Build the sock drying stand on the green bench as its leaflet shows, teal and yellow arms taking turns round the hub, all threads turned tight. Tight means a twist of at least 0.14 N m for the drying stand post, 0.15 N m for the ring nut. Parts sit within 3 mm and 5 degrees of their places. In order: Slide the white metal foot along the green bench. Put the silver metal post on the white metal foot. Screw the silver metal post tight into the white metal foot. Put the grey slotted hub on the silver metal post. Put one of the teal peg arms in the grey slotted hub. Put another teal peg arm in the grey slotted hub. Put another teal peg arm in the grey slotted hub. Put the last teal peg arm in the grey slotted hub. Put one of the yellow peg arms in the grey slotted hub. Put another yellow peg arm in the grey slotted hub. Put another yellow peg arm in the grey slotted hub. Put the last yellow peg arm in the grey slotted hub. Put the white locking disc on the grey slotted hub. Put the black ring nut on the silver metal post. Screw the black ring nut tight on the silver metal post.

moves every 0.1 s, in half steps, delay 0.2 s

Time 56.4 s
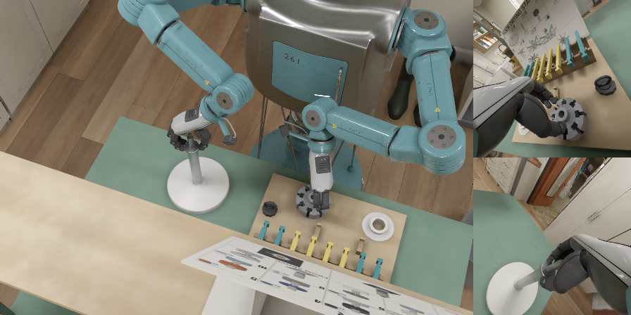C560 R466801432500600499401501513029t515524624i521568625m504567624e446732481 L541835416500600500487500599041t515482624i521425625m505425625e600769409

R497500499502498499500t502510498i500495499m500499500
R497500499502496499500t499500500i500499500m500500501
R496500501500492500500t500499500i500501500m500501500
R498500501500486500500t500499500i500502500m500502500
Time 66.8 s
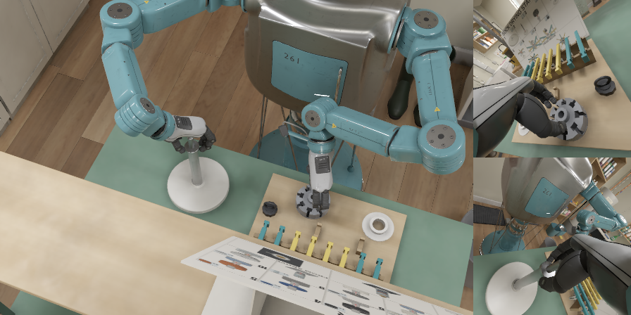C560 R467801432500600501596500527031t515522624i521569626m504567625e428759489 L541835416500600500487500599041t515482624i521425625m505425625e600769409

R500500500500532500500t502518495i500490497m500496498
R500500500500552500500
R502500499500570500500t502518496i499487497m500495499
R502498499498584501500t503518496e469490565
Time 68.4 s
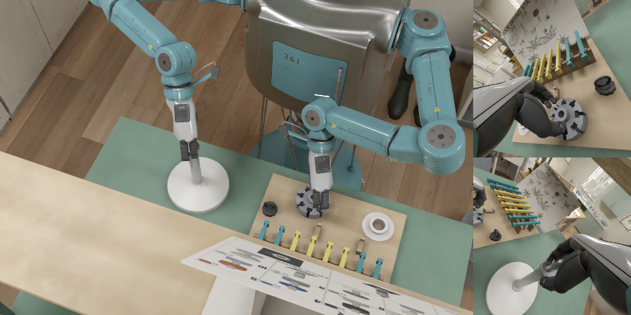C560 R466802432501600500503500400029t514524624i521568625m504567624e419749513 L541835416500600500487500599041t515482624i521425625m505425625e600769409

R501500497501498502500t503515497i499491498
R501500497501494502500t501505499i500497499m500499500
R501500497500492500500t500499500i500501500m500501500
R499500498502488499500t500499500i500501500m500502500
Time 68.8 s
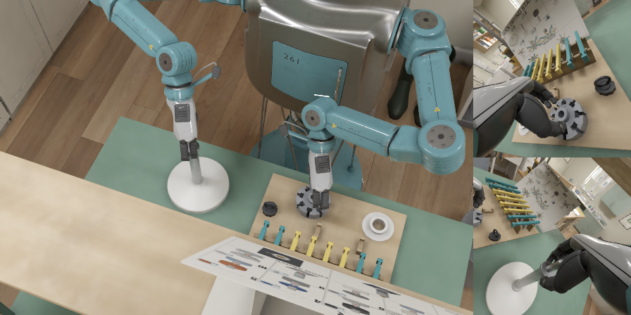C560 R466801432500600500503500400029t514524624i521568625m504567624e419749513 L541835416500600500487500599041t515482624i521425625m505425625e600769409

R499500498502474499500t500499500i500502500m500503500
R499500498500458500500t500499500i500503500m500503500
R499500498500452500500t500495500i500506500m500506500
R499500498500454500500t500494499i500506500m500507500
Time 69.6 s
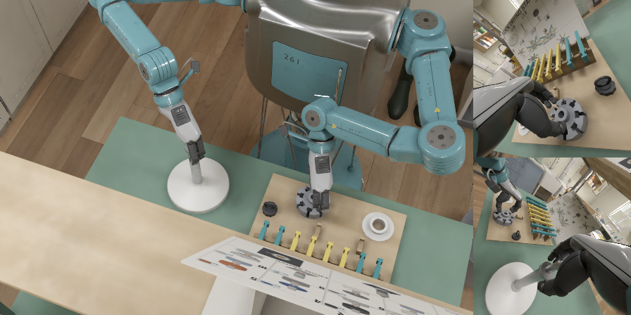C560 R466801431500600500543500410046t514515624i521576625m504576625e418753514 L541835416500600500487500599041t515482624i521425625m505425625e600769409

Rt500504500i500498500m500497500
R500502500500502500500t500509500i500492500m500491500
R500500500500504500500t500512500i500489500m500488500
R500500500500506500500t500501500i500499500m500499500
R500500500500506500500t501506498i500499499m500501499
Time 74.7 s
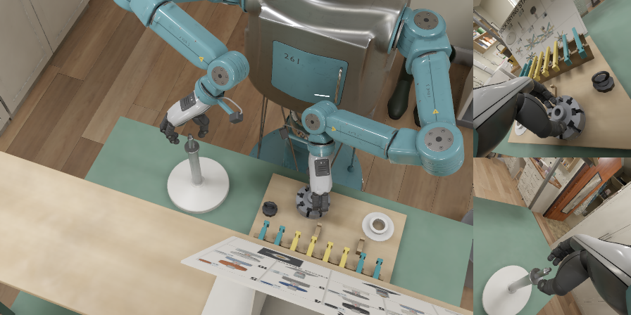C560 R465788432500600500401500483044t515517624i522576625m504576625e441728488 L541839416500600500488500599041t515482624i521425625m505425625e600771409

Lm499499501
Lt500500501i500499501
hold
hold
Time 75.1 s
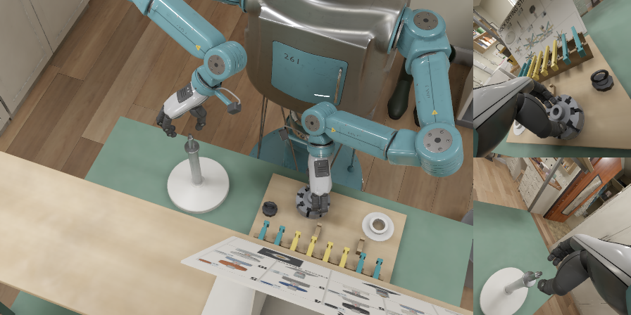C560 R464784433500600500402500482044t515517624i522576625m504576625e442725492 L541840416500600500488500599042t515482624i521426625m504425625e600772409

R470480517500488500500 Lt500495500i500505500m500506500
R439460537500476500500 Lt500490500i500510500m500511500
R419462553500468500500 Lt500487500i500511500m500512500
R414474555500464500500e429530614 Lt500491498i500506498m500502499
R412480556500462500500e437544617 Lt500492498i500505498m500500499
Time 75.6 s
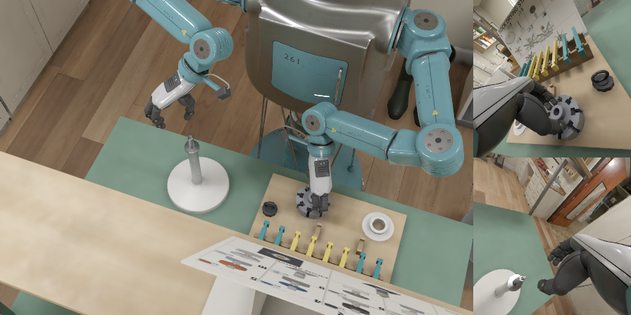C560 R454778440501600500405500468044t515517624i522576625m504576625e432726505 L541839416500600500488500599028t515476625i521432626m504434626e600772409

R412480556500464500500e447556616 L499506498
R412480556501464502500
R412480556501462502500
R414480555500462500500
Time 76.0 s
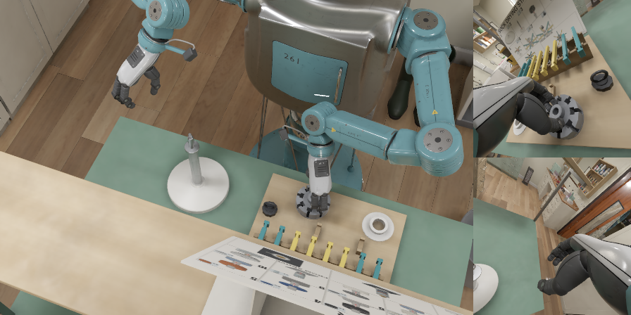C560 R437774451501600499416500446044t515517624i522576625m504576625e422734524 L541840416500600500488500599027t515475624i522432625m504433625e600772409

R415482553500464500500
R432486542501464502500
R455490527501466502500
R477494513501478502500
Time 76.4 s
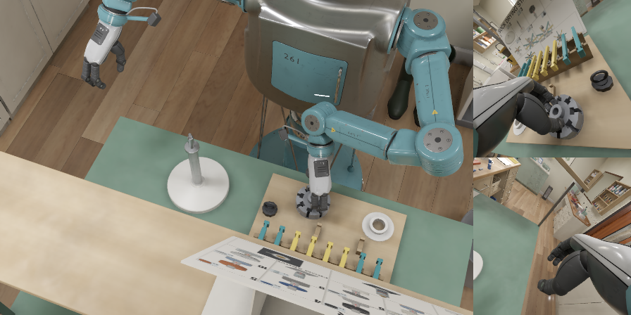C560 R419770462501600499434500425044t515517624i522576625m504576625e417750544 L541840416500600500488500599027t514475624i522432625m504433625e600772409

hold
hold
hold
hold
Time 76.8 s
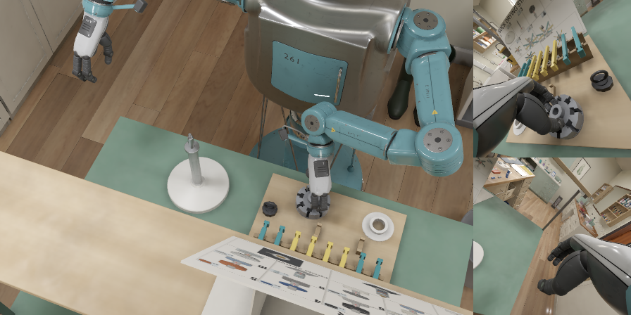C560 R415769465500600499444499417044t515517624i522576625m504576625e417756549 L541840416500600500488500599027t514475624i522433625m504433625e600772409

hold
R501502497
R501502497502500499500
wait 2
R496498501500484500500 L500472500
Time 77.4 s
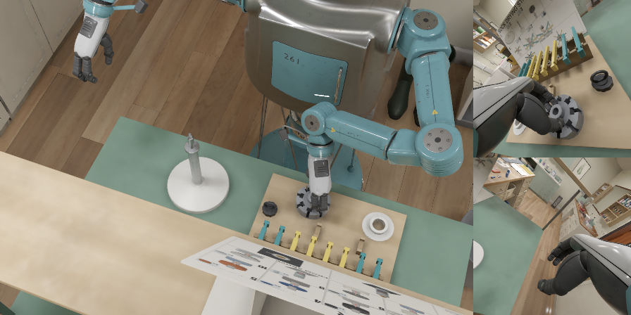C560 R415769465500600500444500417044t515517624i522576625m504576625e417756548 L541840416500600500488500599027t514475624i522432625m504433625e600772409

R492498503500470500500 L496438501499502498500e502458499
R493498505498464501500 L480416503499512498500t501494499i499506499m500501500e494442500
R497500503498462501500 L460412508500522500500t501493499m500502500e486442503
R498500501500462500500 L445414512500530500500t501492498i499506499m500503499e477446506
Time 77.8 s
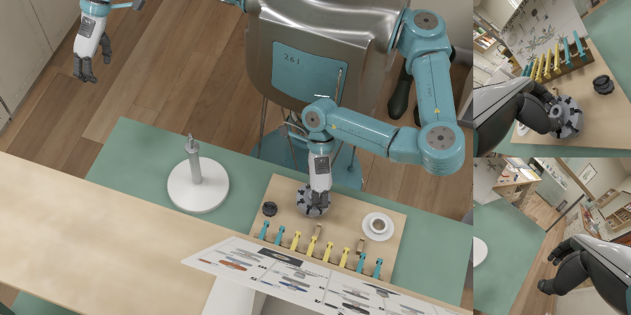C560 R414769465500600500453500412044t515517624i522576625m504576625e417756549 L541834416500600500488500599024t514473624i522433625m504433625e600768409

R500500500500464500500 L436416511500534500500t501490498i500507498e475448507
R500502500500464500500 L434418512500536500500t501489497i500509498m501504499e474452510
R500500500500468500500 L436420511500536500500t501488497e480454509
R500498500500480500500 L436418511501536502500t502487497i499510498
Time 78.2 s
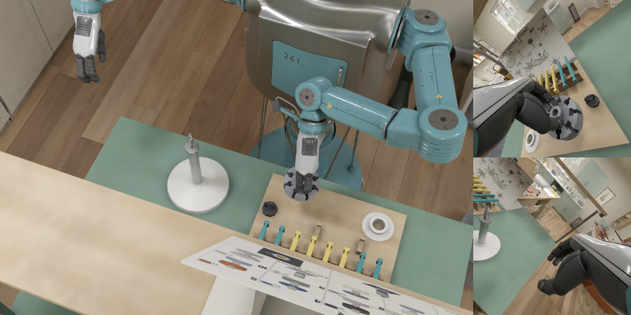C560 R414769466500600500483500401044t515517624i522576625m504576625e417758551 L528813419500600500512500599023t515472624i521434625m504434625e594754410

L435420513501536502500
L435418513500534500500t502485496i499511497m500505498
R500500500500500500500 L435418513500534500500
L432420512501536502500t502483495i499512496m500506498
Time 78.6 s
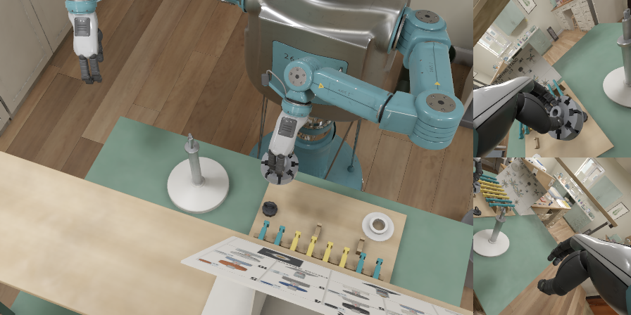C560 R414769465500600500495500400044t515517624i522576625m504576625e417758550 L514796422500600500538500593022t515472624i521435626m504434625e589745413

L430428513501536502500
L424440513500536500500t502481494i499513496
L416452516500536500500e446486522
L411468518501536502500e443494523
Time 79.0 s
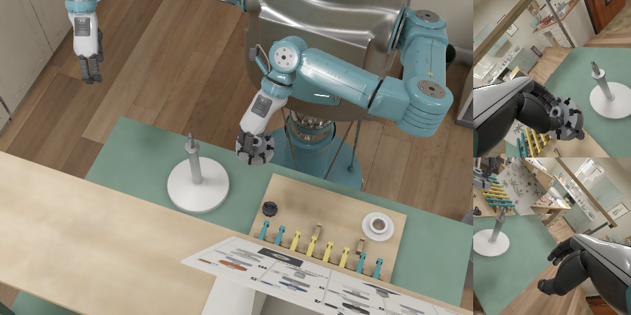C560 R414769465500600500495500400044t515517624i522576625m504576625e417758550 L502781424500600501558499582022t515472624i521435625m504435625e583741416

L404482518501536502500e435504526
L400494518499536503500e433500533
L403502519499534503500e436490541
L431514515499524503500e454490532
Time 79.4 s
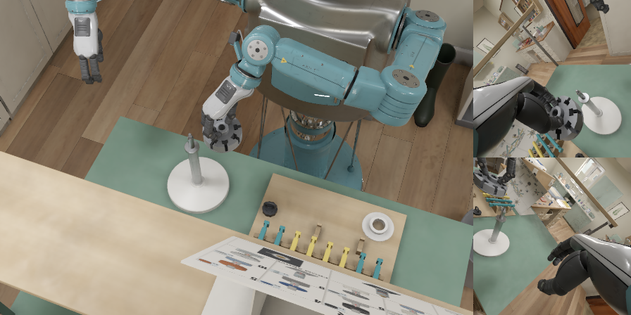C560 R414769465500600500495500400044t515517624i522576625m504576625e417758550 L483773428501600501577499563022t515471624i521435625m504435625e570740421

L460524508499514503500e478502515
L485520501e491504503
L496508500500502500500
L500500500
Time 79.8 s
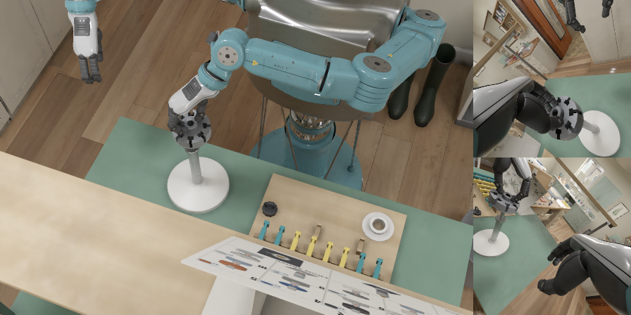C560 R414769466500600500495500400044t515517624i522576625m504576625e417758550 L467776432500600501588500548022t515471624i521435625m504435625e560739428

hold
hold
hold
L499500498
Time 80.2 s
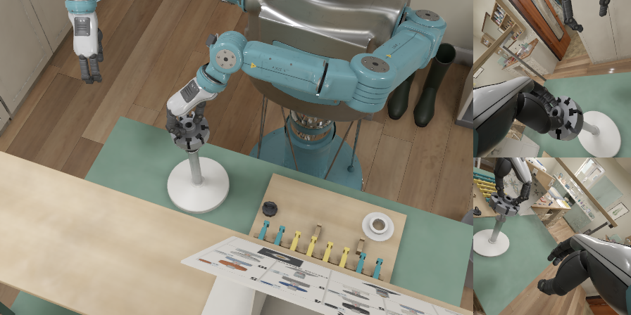C560 R414769466500600500495500400044t515517624i522576625m504576625e417758550 L467777432500600501588499547022t515471624i521435625m504435625e559739428

hold
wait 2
L500510504494500502500
L499522509491500503500
L501532508492500503500
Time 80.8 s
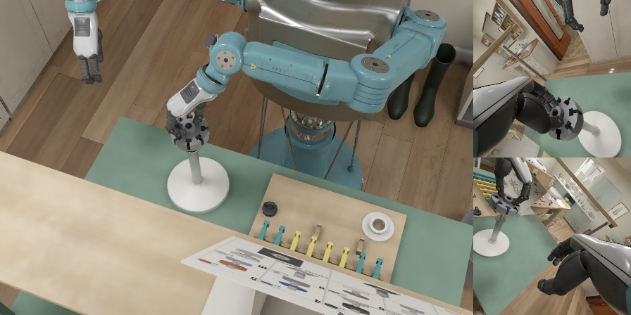C560 R414769465500600500495500400044t515517624i522576625m504576625e417758550 L467777431500600500588500547022t515471624i521435625m504435625e559739428

L501534502
L500536500
L500536500
L500536500
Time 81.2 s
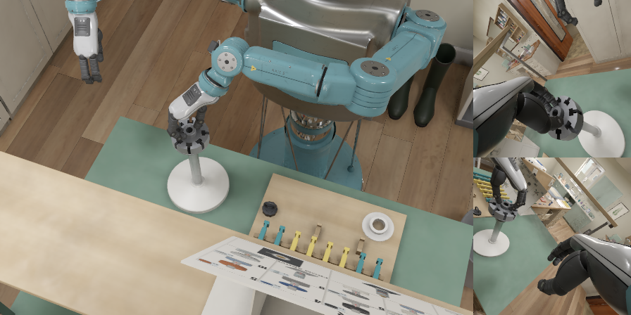C560 R414769465500600500495500400044t515517624i522576625m504576625e417758550 L466785432498600496588503547022t515471624i521435625m504435625e560741427

L500532500
L500520500
hold
hold
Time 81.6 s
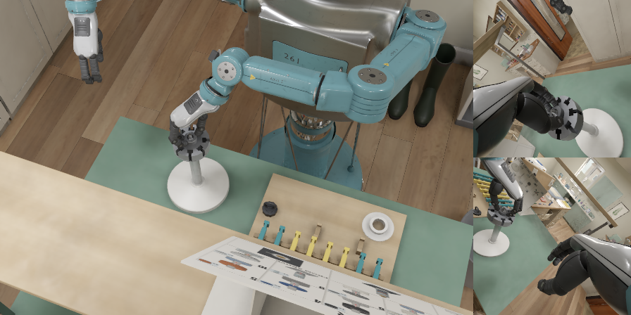C560 R414769465500600500495500400044t515517624i522576625m504576625e417758550 L466791432498600496588503547021t515471624i521435625m504435625e560744426

Lt501491498i500507498m500503499
Lt500501500i500501500m500501500
Li500499500m500499500
Lt500501500i500498500m500498500
Lt500501500i500498500m500497500
Lt500502500i500497500m500497500
Lt500507500i499493500m500494500
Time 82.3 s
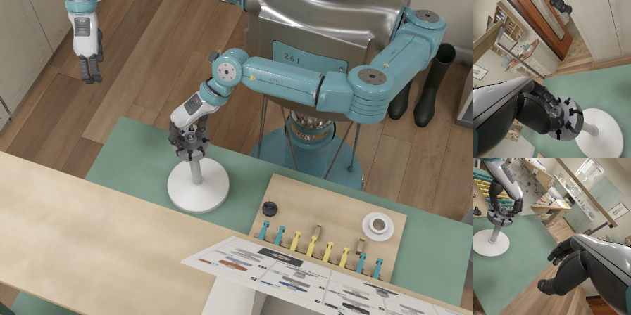C560 R414769465500600500495500400044t515517624i522576625m504576625e417758550 L466791432498600496588503547026t515474624i522433626m504433625e560745425

Lt500508500i499494500
Li499496500
Lt500503500
hold
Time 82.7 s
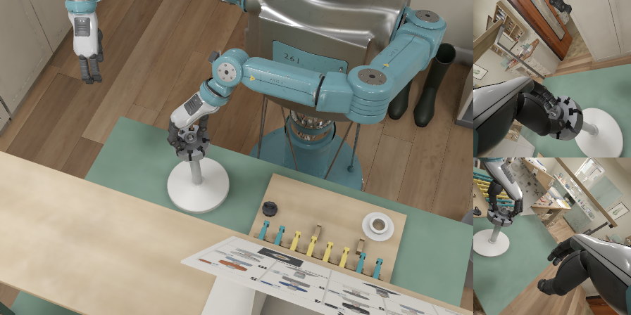C560 R414769465500600500495500400044t515517624i522576625m504576625e417758550 L466791432498600496588503547036t515478624i521427626m504428625e560745425

Lt501500500
L502484499
L506452498500502500500
L514424486500508500500t500499500e522468501
L528414466499518498500e534466494
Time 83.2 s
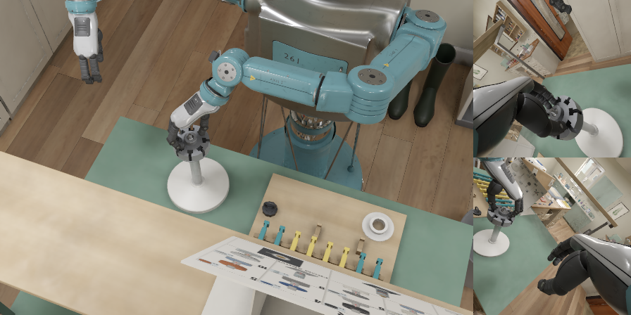C560 R414769465500600500495500400044t515517624i522576625m504576625e417758550 L467790432499600496588503547039t515481624i521426626m504427625e560744426

L544424445499524498500
L557448430500526500500
L566472420500524500500
L571490414499524498500
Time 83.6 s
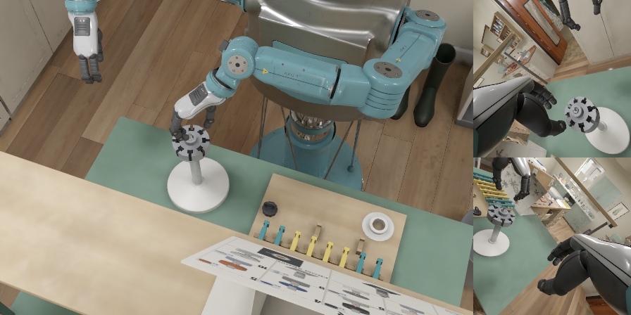C560 R414769466500600500495500400044t515517624i522576625m504576625e417758550 L474772424498600495594503534039t515480624i521426626m504427625e570739422

L571500414499526498500
L571508414499526498500
L566522418499526498500e547534478
L560544425499528498500e535540481
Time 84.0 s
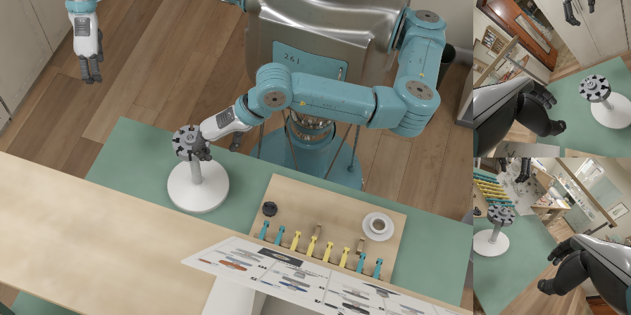C560 R414769465500600500495500400044t515517624i522576625m504576625e417758550 L489770405498600495599503516039t515480624i521426626m504427625e583746414

L548570440499530498500e530552483
L535592457499530498500e522558485
L524604472499526498500
L516606479499524498500
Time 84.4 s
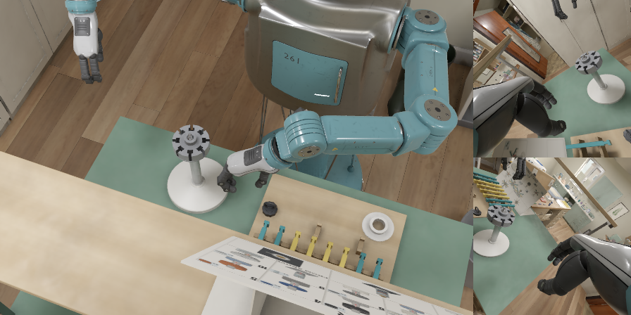C560 R414769465500600500495500400044t515517624i522576625m504576625e417758550 L499779392498600496600502498039t515480624i521426626m504427625e589753411

L512608485499524498500
L512610485499524498500
L512606487499522498500
L510598488497520499500e491546505
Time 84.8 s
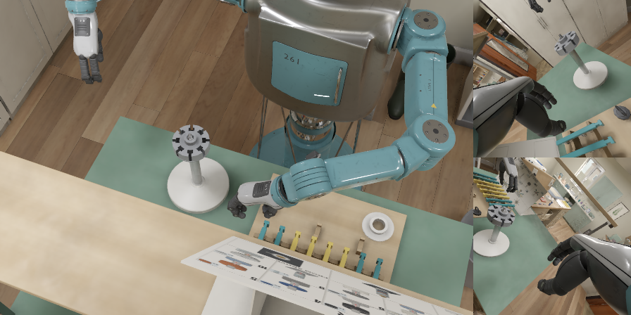C560 R414769466500600500495500400044t515517624i522576625m504576625e417758550 L503802387498600496598501479039t515480624i521426626m504427625e591767409

L505584492497514499500e489536506
L502570495500506500500e491530505
L501548497500502500500
L499520498
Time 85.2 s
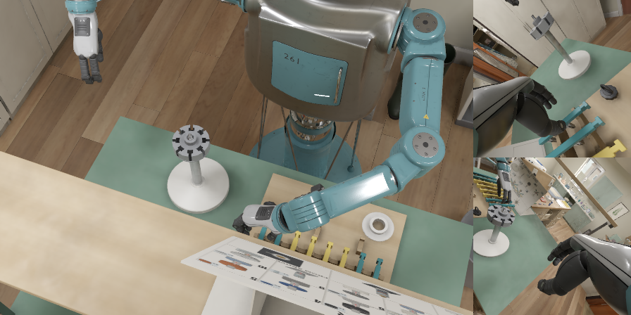C560 R414769465500600500495500400044t515517624i522576625m504576625e417758550 L505823384498600495594500465039t515480624i521426626m504427625e589778410

hold
hold
hold
hold
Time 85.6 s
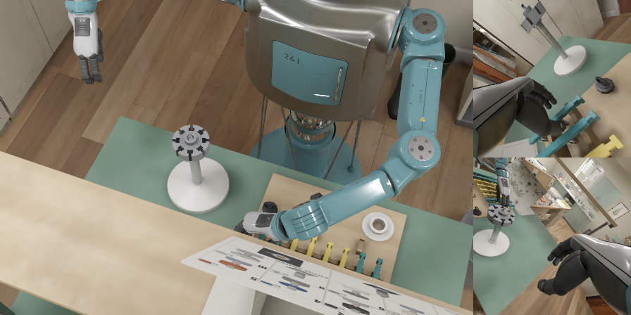C560 R414769465500600500495500400044t515517624i522576625m504576625e417758550 L506829384498600495593500464039t515480624i521426626m504427625e588780411

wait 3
Lt500495500i500506500m500505500
L500502500t500490500
L500504500t500494500i500506499
L500504500t500496500i500506500m500505500
L500506500t500497500m500505500
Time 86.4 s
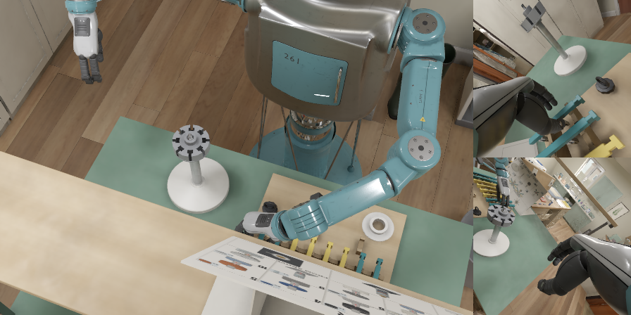C560 R414769465500600500495500400044t515517624i522576625m504576625e417758550 L506829384498600495594500465028t515474624i521431626m504431625e588780411

L500506500t500498500i500502500m500501500
L500506500t500491498i500506498m500502499
L500508500t499500500i500501500m501500500
L500512500t500495499i500505499m500503500
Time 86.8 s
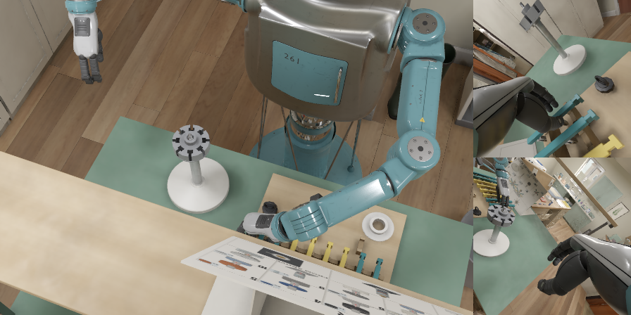C560 R414769465500600500495500400044t515517624i522576625m504576625e417758550 L506830384498600495594500465021t516471624i521436625m504435625e588781411

L500514500t500503501i500498501m500501501
L500510500
hold
hold
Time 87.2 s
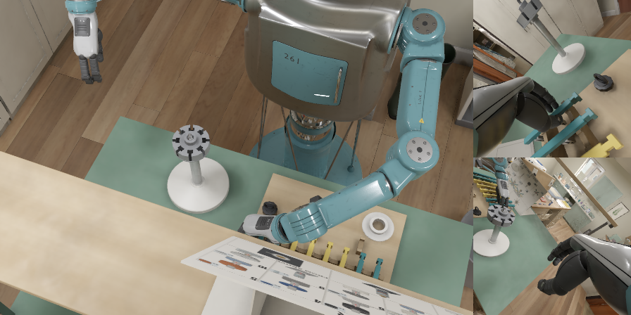C560 R414769465500600500495500400044t515517624i522576625m504576625e417758550 L506833384498600495594500465015t515468624i521439625m504436625e588782411

hold
Lt500494501i501505500m500505501
hold
Lt500493500m500505500
Lt500494500i500505500m500506499
Lt501491498m500507498
